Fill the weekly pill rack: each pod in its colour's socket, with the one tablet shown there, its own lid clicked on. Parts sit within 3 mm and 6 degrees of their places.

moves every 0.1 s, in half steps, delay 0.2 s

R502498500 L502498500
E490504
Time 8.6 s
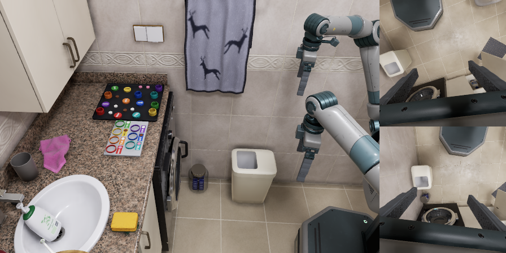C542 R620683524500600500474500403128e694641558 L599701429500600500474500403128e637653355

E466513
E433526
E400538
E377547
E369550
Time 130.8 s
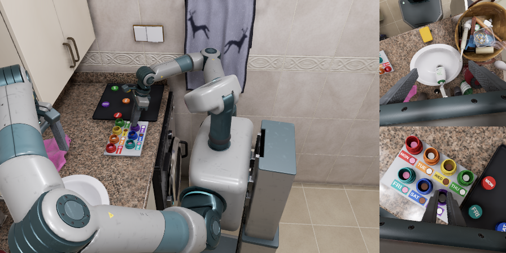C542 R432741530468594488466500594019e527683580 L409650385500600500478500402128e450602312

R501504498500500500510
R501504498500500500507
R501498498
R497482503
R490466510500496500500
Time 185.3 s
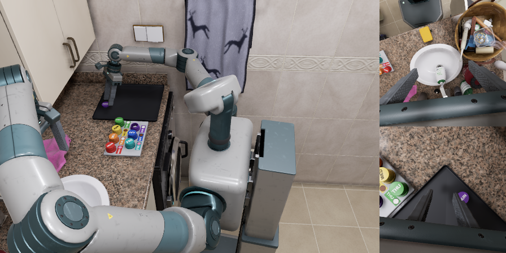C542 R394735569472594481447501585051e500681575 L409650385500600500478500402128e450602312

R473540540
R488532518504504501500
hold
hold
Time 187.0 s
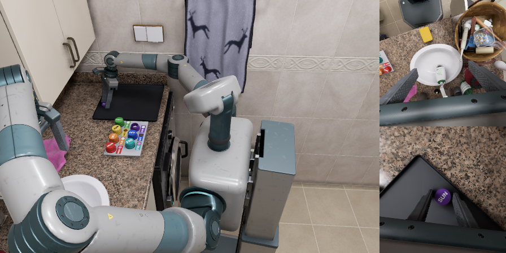C542 R386750580471594483450500587050e489686571 L409650385500600500478500402128e450603312

hold
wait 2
R503486497
R503466497
R509442489499500502500
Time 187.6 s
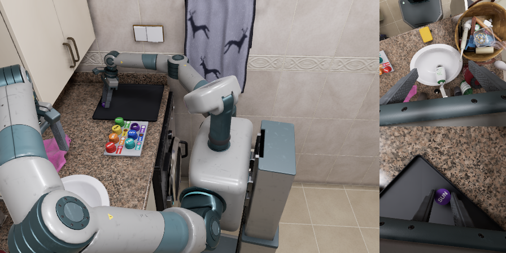C542 R386750580471594483450500587040e489686571 L409650384500600500478500402128e450603312

R523422475499498502500
R542422455497496503500
R564436434496494505500
R578462417495492506500
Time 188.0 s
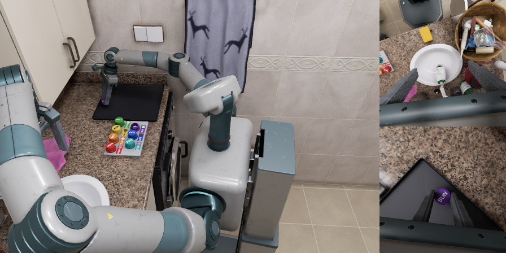C542 R387743579470594483450500587040e491684572 L409650385500600500478500402128e450603312

R588480409495490506500
R591492404493488505500e589500524
R593496403493488505500e589500518
R591498401493490505500e584500514
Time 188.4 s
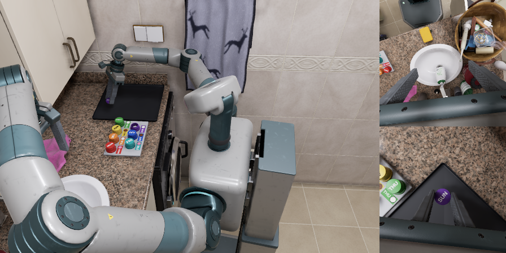C542 R399735567467593481447499585040e506682577 L409650385500600500478500402128e450603312

R591500401493490505500e581502512
R591500401493490505500
R593500403493490505500
R588504409493490505500
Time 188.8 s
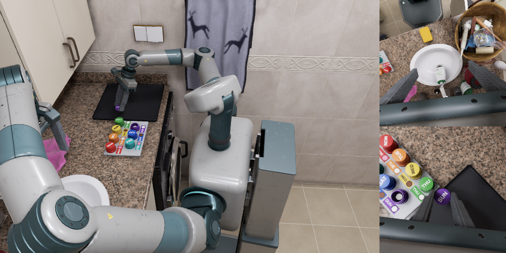C542 R414734551465591477442499582040e521682580 L409650384500600500478500402128e450602312

R577508418493490505500
R560514436495492503500
R542520455496494502500
R524518473
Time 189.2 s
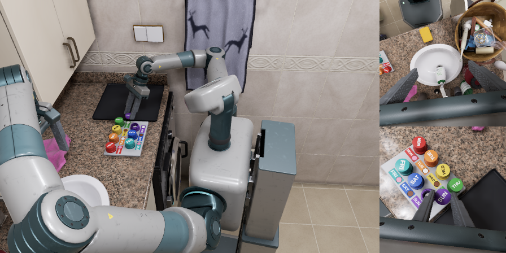C542 R428735536463589472438499578040e534682581 L409650385500600500478500402128e450602312

hold
R505502494
hold
hold
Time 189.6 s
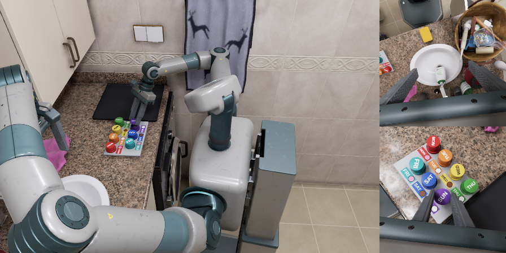C542 R434738530463588470436500577040e538682581 L409650385500600500478500402128e450602312

R501508498
R501516498
R500518497
R500512497
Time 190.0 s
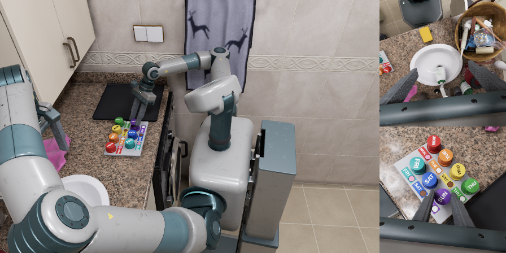C542 R434739530464588470436500577040e538683581 L409650385500600500478500402128e450602312

R495506493
R494502492
R494500492505500494500
R497502495510500488500
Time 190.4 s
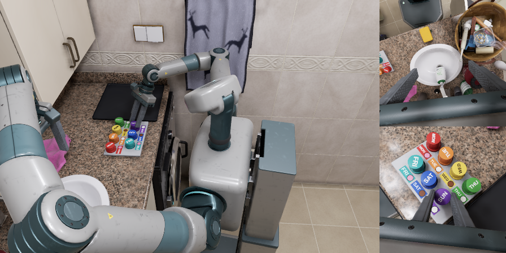C542 R433742530464588470436500577040e538683581 L409650385500600500478500402128e450602312

R498506496514500483500
R500514497514500483500
R503520497512500489500
R503524497
